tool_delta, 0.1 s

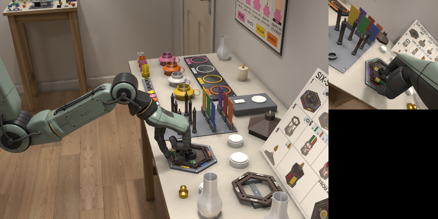R 10 675 985, 5 100 -6, 99 -4 12, 11, tips 20 35 149, 21 78 151, 8 52 90, -13 48 80. Base. Camera 1556, -2 47 88, 100 3 0

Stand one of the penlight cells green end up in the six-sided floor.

R497500501502518501499t500500500i500500500m500500499r500500499
